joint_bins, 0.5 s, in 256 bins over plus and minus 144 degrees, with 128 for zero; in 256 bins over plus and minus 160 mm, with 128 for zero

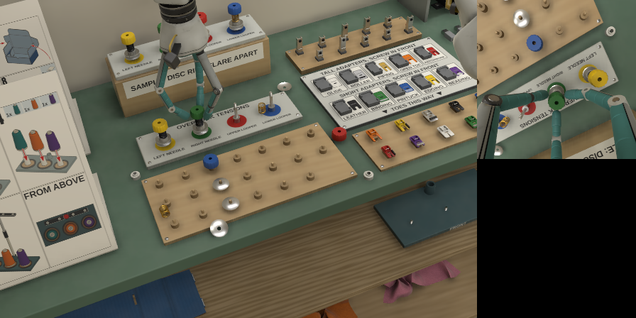R joints 35 105 -58 75 -71 71 -158, 319 -721 58, 0 0 -100, 62 -78 0, 31, tips 0 -22 199, 19 11 199, -19 11 200. Torso joints 350. Base. Camera 368 112 732, -10 -71 -70, -97 22 -9

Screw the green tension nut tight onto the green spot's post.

126 128 129 128 129 127 173 13 128 134 127 121 124 127 135 124 126 128 128 128 128
